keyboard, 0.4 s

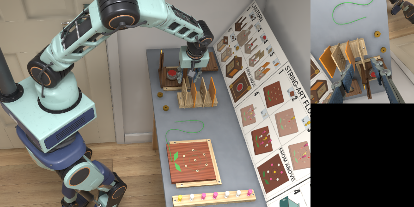R 155 900 930, -3 96 28, -99 0 -10, 47. Base. Camera 1061, 2 75 66, 100 -3 0

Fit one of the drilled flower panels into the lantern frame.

> a1 f12 w2 x29
